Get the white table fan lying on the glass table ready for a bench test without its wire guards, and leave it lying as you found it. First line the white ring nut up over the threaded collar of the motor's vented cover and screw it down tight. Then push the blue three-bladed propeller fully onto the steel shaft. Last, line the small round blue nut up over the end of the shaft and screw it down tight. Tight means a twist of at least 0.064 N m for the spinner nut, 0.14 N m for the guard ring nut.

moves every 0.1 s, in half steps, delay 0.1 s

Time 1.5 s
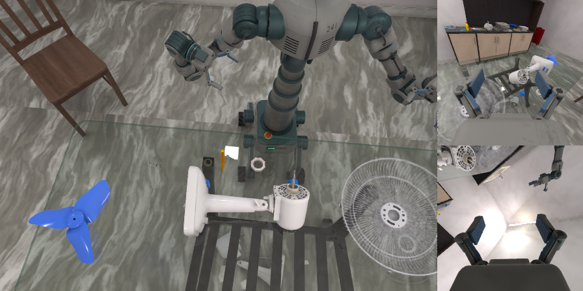C564 R503700411583516447555458572096e462763474 L643691365431511428428488568096e689758435

hold
hold
hold
hold
hold
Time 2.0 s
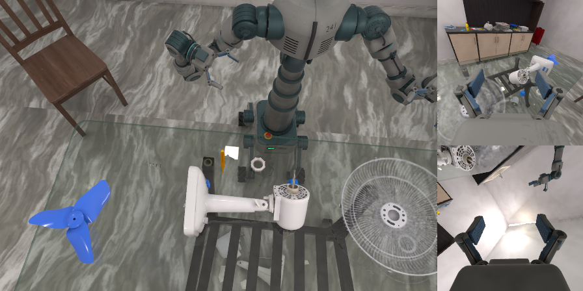C564 R504700412583516447555458572096e462763474 L644691365431510428428488568096e689758436

L487510503492510490500
L471528502484522478495
L457544499476532468500
L449552499471538461494
L442558502468542456500
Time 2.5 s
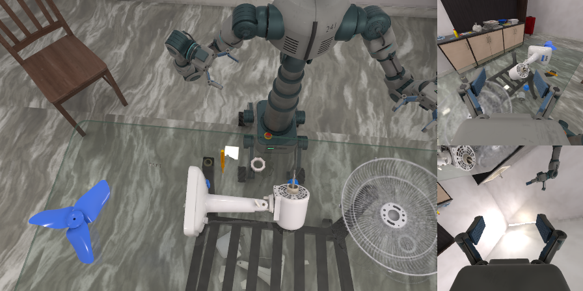C564 R504700412583516447555458572096e462763474 L635700365419516443445516582088e687760436

L442560502466544456497e488498479
L442558502466544456500e487494473
L443560500467544454497e492488470
L445560500467542454500e493484468
L445560500467544454497
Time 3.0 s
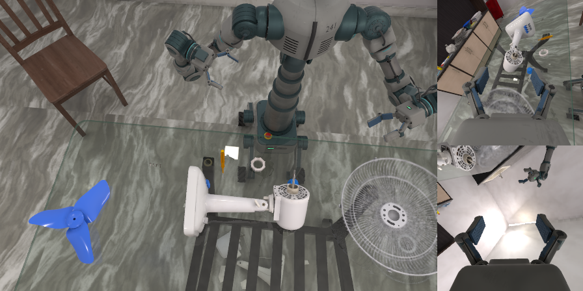C564 R503700412583516447555458572096e462763474 L619718364413539470497556583082e684758429

L447560501466544456500
L447560501466544456496
L447560499467542454500
L447560499467542454500
L447560499467542454497e466484456
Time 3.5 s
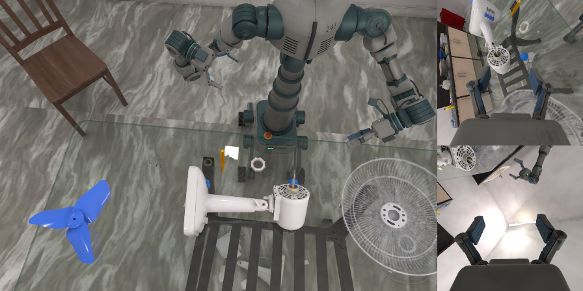C564 R503700412583516447555458572096e462763474 L604735364427567487553568551075e680752418

L449558499466542456494e462486457
L449556499466542456500
L449556497466542456497
L447558497466544456500
L447558497466544456497
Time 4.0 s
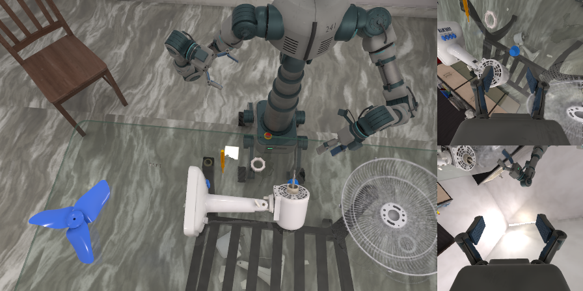C564 R503700412583516447555458572096e462763474 L590751363452587488587549507066e672749408

L447558497465542456500
L452554496466542458500
L457552493470538461500e450492477
L464550488474532468500e454498484
L471552484484518480500
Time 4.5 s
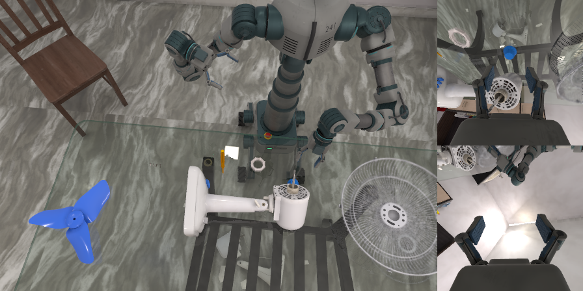C564 R503700412583516447555458572096e462763474 L576769360484594471591503459062e656745399

L478552479495506495497
L486546479
L492538482
L496520491
hold
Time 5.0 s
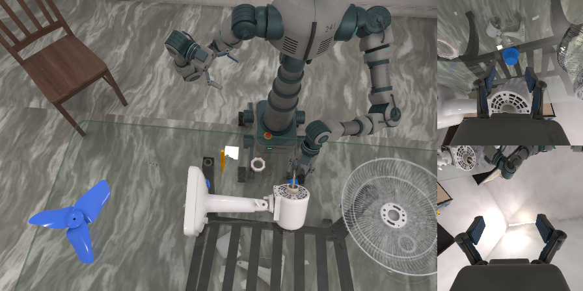C564 R503700412583516447555458572096e462763474 L572781355486594470590499456059e653747399

hold
L502496500
hold
hold
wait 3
L503494505
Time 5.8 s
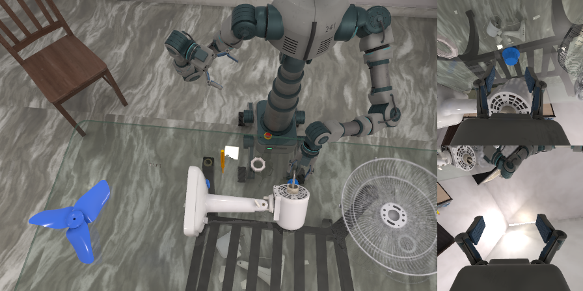C564 R503700412583516447555458572096e462763474 L572781354485594470590500456059e653747399

hold
hold
hold
L498510491
L496524483
L496530483e487512505
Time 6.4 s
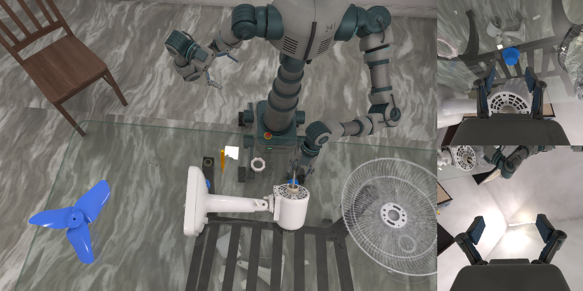C564 R503700412583516447555458572096e462763474 L571782353485594470590500456059e652747399

L499532487498498500500
L499530494
L500526498
L502526500
L503524503
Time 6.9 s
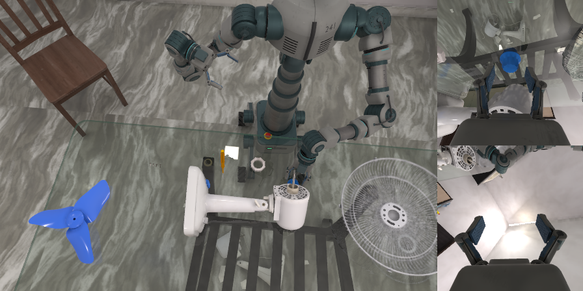C564 R503700412583516447555458572096e462763474 L570790350486594469590499457059e650750401

L502512502
hold
L502496502
L502496502500500502460
L502498502500500502460
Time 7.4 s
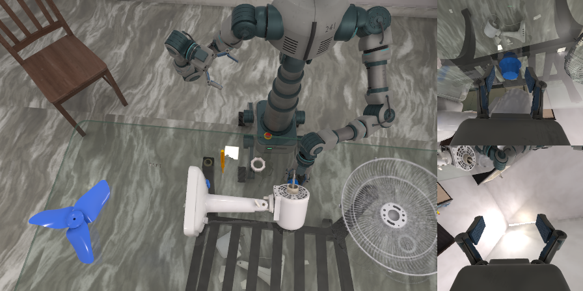C564 R503700412583516447555458572096e462763474 L570794350486594469590500457059e650751402

L502498500500500500460
L504496501500500500460
L502496502500500500490
L502496502500500500490
L502496502500500500490
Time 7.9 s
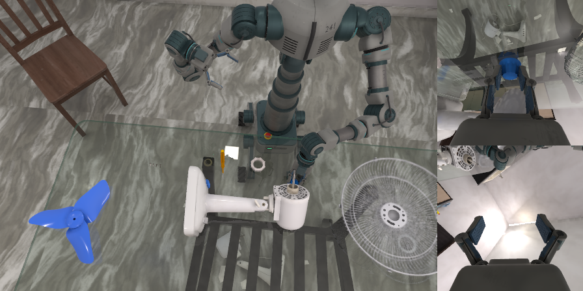C564 R503700412583516447555458572096e462763474 L570794351485594469590500457032e651751402

hold
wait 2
R508514490496490511500 L505476507
R513534476493480523500 L509454514e507494495
R518552463489470532500 L519440516500498502500e515490497
R524566454487462542496 L529436516501490504500e523488497
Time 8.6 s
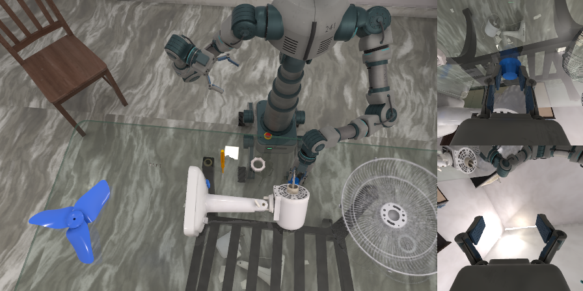C564 R505704409585522453552464578096e461762472 L571789352485594469590500457032e652750401

R530572453486456548500 L541436511501470515500e531496507
R534576456486456548494 L550446505501450523500
R541576464483456550500 L559448502500440527500
R544576468483458550500 L565450502500438529500
R544574468483458550500e486456434 L567450500500438529500
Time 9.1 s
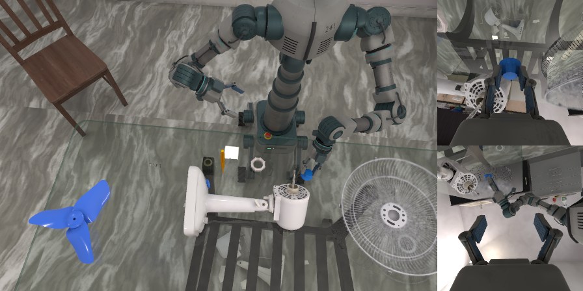C564 R513725396583554483524493597090e454753459 L582773354482591464598515489032e662750404

R542574468484458548497e490452430 L568450498500438529500e543496517
R538576465484456548500e497452426 L566450498500438529500e546486514
R535574460484456548500e513460419 L566450500500440527500e549476510
R532572458482458547500e522462417 L566450500500440527500e545478512
R532574456482458547496e528460418 L568448498500438529500e547472512
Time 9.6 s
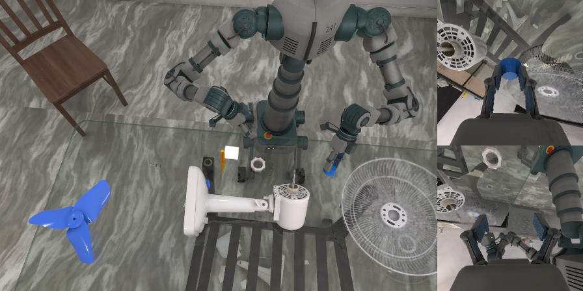C564 R525748385550587504476509597087e455739434 L602759354483586452577542547032e678747411

R532574456481456549500e538462418 L567450500500438529500e543474511
R532572456481456549500e548470420 L567450500500440529500e543468511
R528566463483460543500e548474430 L566450500500440527500e543460509
R523562470486466538500e544484446 L566448500500440529500e541460509
R514560481491480523500e530504474 L565450502500440529500e537462510
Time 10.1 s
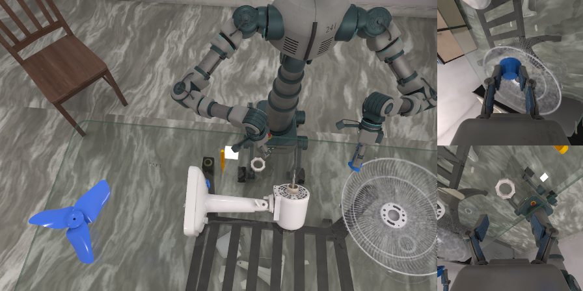C564 R532769373507600503437502578083e466731415 L620746353490583444526556579032e690737414

R508560490 L565450502500440527500e537458510
R505552497 L561450501500442527500e535452509
R502542502 L557454502501446525500e532452511
R500520502 L545462501500456520500e525460509
R500504502 L531474500499470514500e513474505
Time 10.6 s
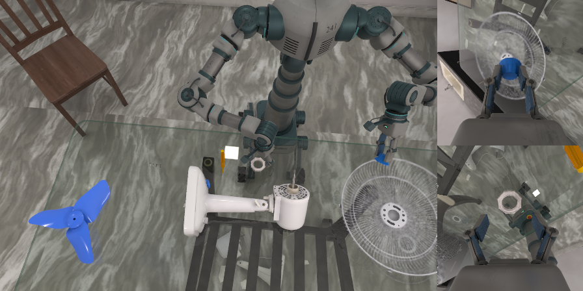C564 R534783371499600501433499574083e468735415 L636734353499582443472555579032e699727417

L516486501501484506500
hold
hold
hold
hold
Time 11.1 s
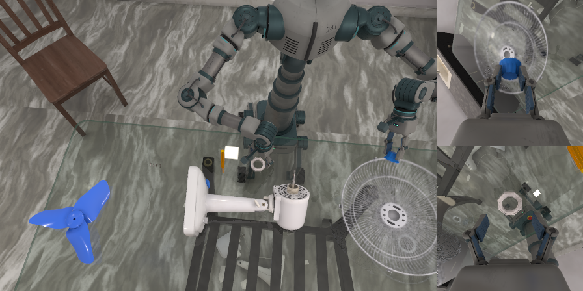C564 R534784371500600500433500574083e468736416 L640731353503582443457553574032e701724418

hold
hold
R499494504 L497496503
L495496503
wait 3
R498514500498496500500
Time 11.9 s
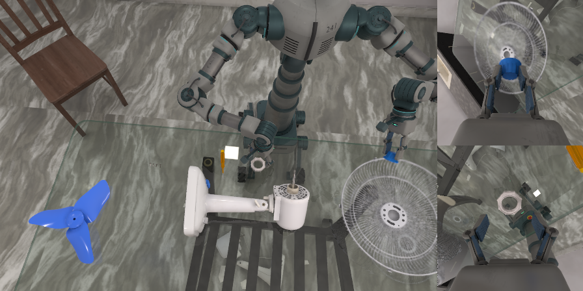C564 R534783371500600500433500574083e468736416 L640731353503582443457553574032e700724418

R496530499498494500500
R494536499500496500500
R496534499500496498500
R498530500
R500528502
